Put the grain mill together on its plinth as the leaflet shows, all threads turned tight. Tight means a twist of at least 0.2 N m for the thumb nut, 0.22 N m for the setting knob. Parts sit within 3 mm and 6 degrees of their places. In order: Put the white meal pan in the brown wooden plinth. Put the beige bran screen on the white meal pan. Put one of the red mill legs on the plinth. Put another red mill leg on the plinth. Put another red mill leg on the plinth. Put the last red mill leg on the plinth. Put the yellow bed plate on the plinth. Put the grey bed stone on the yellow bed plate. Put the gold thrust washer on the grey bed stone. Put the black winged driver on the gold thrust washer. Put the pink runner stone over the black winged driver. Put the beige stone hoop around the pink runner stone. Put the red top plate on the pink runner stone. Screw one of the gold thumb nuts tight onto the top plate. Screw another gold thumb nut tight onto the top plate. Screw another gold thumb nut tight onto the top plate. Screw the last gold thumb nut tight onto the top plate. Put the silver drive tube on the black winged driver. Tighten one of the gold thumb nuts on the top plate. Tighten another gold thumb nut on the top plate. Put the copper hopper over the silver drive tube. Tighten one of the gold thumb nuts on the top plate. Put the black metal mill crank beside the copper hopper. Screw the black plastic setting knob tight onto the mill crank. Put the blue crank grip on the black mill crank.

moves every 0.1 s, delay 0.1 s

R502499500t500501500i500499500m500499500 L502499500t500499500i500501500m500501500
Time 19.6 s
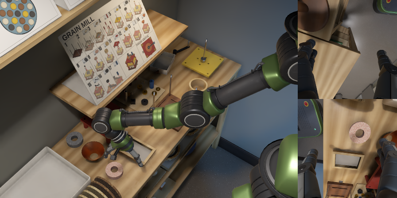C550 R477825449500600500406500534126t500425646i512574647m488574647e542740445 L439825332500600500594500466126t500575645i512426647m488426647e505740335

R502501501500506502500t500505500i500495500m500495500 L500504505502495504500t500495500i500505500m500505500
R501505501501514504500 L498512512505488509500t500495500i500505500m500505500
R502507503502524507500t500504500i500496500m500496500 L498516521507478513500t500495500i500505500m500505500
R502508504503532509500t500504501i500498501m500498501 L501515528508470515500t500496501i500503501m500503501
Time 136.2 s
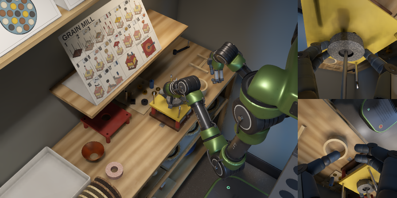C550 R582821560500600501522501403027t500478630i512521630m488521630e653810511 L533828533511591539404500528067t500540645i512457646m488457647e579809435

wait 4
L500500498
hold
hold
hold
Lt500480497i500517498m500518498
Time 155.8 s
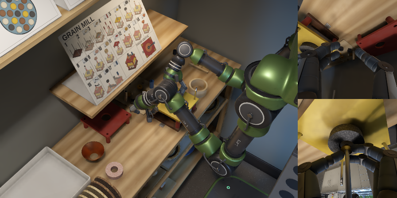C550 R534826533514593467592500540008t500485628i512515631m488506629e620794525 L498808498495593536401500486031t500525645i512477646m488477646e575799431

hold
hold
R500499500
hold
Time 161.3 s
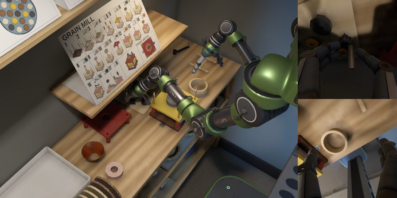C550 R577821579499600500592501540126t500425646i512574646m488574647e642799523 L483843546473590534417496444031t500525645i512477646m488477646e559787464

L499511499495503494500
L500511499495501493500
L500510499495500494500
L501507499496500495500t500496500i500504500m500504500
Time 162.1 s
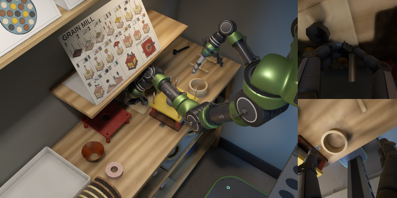C550 R577821580499600500592501540126t500425646i512574646m488574647e642799523 L483848546483595527416500446023t500521645i512480646m488481646e555783469

Lt500496500i500504500m500505500
Lt500496500i500504500m500505500
Lt500501500i500499500m500505500
Lt500497499i500502499m500502499
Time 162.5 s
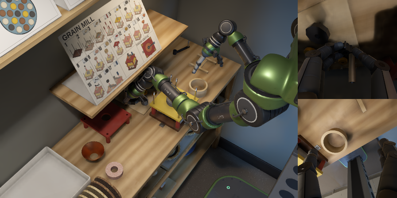C550 R577821579499600500592501540126t500425646i512574646m488574647e642799523 L483848546483595527416500446017t500518646i512483647m488485647e555783469

Lt500492497i500506498m500505498
Lm500504498
Lt500492497m500505498
L500498499i500506498
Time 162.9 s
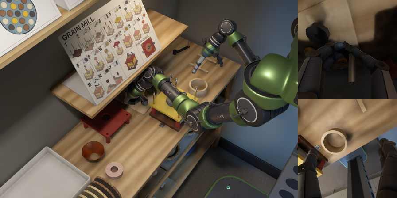C550 R577821579499600500592501540126t500425646i512574646m488574647e642799523 L483848546483595527416500446015t500517645i512484646m488486647e555783469

L500493499t500493498i500507498m500506498
Rt500507500i500493500m500493500 L500489496501501501500t500495499i500506498
Rt500507501i500497501m500497501 L501488488503504503500i500507498
Rt500505501i500496501m500497501 L503485477504509505500t500494498i500508498
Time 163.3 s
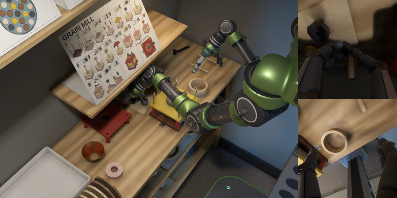C550 R577821580499600500592501540124t500429646i512570647m488570647e642799523 L483846546482594528415500447008t500513644i512485646m488490645e555783468

Rt500502499i500496499m500496499 L505479465504516504500m500503500
Rt500502499i500496499m500497499 L508470457503521502500i500509497m500503499
Rt500502499i500497499m500497499 L512462454500525499500t500492497i500510497m500504499
Rt500503500i500497500m500497500 L517456457498527498500t500491496i500511496m500504498
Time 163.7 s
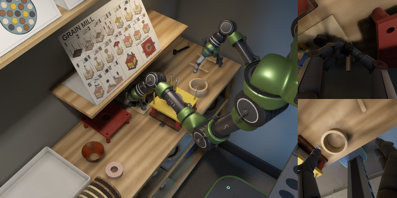C550 R577821579499600500592501540116t500433646i512566647m488566647e642799523 L485839535485593534407498463007t500513644i512485646m488491645e561791455

Rt500504501i500496501m500496501 L523452463496527498500
Rt500501500i500498500m500499500 L529451469496527498500t500491497i500512496m500504499
Rt500502500i500497500m500498500 L534449475497527499500i500512495m500503499
Rt500499499i500500499m500500499 L538447482498527500500
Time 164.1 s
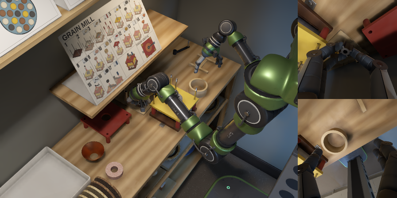C550 R577821579499600500592501540110t500436646i512562647m488564647e642799523 L493824523497594534400500493006t500512644i512485647m488493645e567796444

Rt500503500i500498500m500498500 L541447491499527500500t500491496i500513494
Rt500500499i500502500m500500499 L542448499499527500500
L544449508500528499500
Rt500499500m500501500 L544451514500528499500
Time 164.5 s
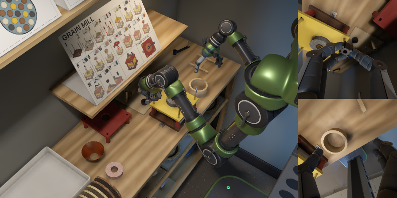C550 R577821579499600500592501540108t500437646i512562647m488562646e642799523 L507806520507595532403499524005t500511644i512485646m488493645e569797441

L545453519500528499500
L545456523499529499500
L545461527499530499500
L541471528500528499500
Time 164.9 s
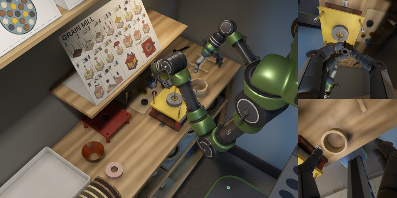C550 R577821579499600500592501540110t500436646i512563647m488563647e642799523 L522791526517595527416500554005t500511643i512485646m488493645e566795447

L532488523500521499500
L521502515500513499500
hold
L504504501501503500500
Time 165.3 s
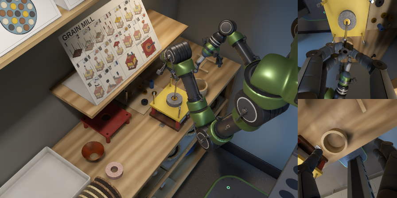C550 R577821580499600500592501540110t500436646i512563647m488563647e642799523 L532787534524595522431501572005t500511643i512485646m488493645e565792455

L501501499501501500500
hold
Li500514495m500501500
hold
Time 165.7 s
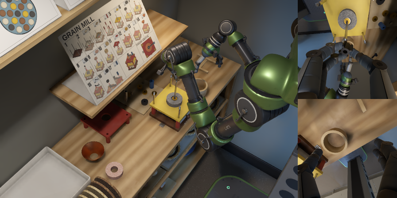C550 R577821579499600500592501540110t500436646i512563647m488563647e642799523 L532788534524595522432500573005t500511643i512485646m488493645e565792454

L501499500496503501500
L502499501492507502500
L503499502488510503500
L504500502486511504500
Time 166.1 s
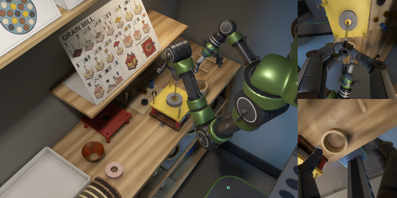C550 R577821579499600500592501540110t500436646i512563647m488563647e642799523 L533788534524596516435503576005t500511643i512485647m488492645e564792456

L504500502486511505500
L505500502486511505500
L503502501490508503500
L502504500
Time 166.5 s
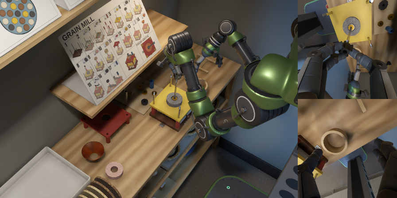C550 R577821580499600500592501540110t500436646i512563647m488563647e642799523 L534788535520598497445513582005t500511643i512485647m488492645e563788463

L501506499t500492497i500515494
L500506498
L500506498500500501500
L500505498
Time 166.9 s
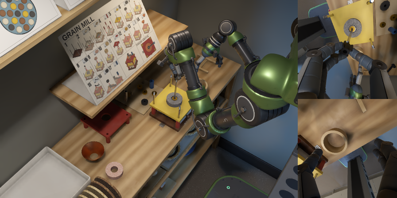C550 R577821579499600500592501540110t500436646i512563647m488563647e642799523 L534791535519598494447515583005t500511644i512485647m488493645e563788464

hold
hold
hold
L501512499
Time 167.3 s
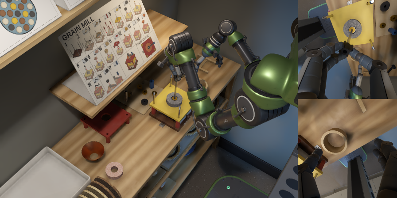C550 R577821579499600500592501540110t500436646i512563647m488563647e642799523 L534792535518598494447515583005t500511644i512485647m488493645e564788464

L501525499
L501536499
L500540499
L500541499
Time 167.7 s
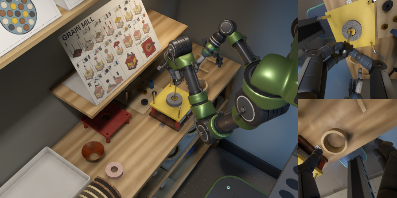C550 R577821579499600500592501540110t500436646i512563647m488563647e642799523 L534800535518598493447515583005t500511644i512485647m488493645e565790461

L500541498
L501541498
L501540499
L501535499
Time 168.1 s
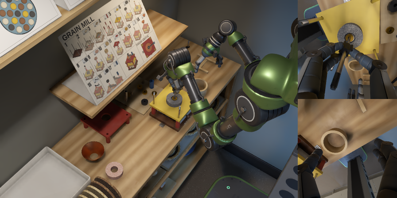C550 R577821579499600500592501540110t500436646i512563647m488563647e642799523 L534814535518598493447515583005t500511644i512485647m488493645e568793455

L501528499t500494497i500512495m500501500
L500517498t500498499i500504499m500501500
L500513499t500501500i500499500m500499500
Lt500501500i500497501m500496501
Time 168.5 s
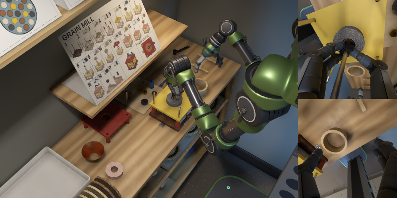C550 R577821579499600500592501540110t500436646i512563647m488563647e642799523 L534822535517598495447514583006t500513644i512485646m488494645e570794451

Lt500502500i500496500m500495500
L500505499t500503500i500495500m500494500
Lt500509501i500493500m500486501
Lt500511501i500496500m500484501
